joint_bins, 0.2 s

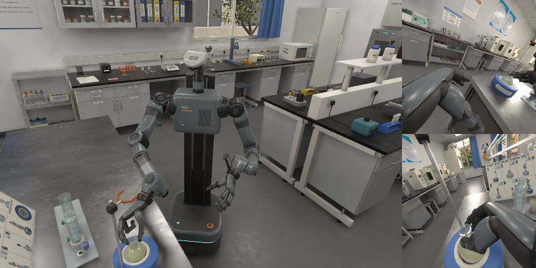R joints 58 26 -56 57 2 -58 144, 840 -153 139, 72 31 -62, 41 -91 2, 25, tips 17 25 123, 25 68 124, 6 66 124, -14 42 56. L joints -4 26 -2 113 -134 43 -130, 562 125 119, 35 -79 -51, -91 -41 -1, 96, tips 17 13 122, 29 -106 124, 6 -107 125, -18 -107 121. Torso joints 608. Base. Camera 1423 123 887, -88 -6 -46, -9 100 3

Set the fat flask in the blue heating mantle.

127 126 127 124 125 131 131 29 128 125 129 128 129 129 128 130 129 128 128 128 128 128 128 128 128 128 128 255 128 128 128 128 128 128 128 128 128 128 128 128 128 128 128 128
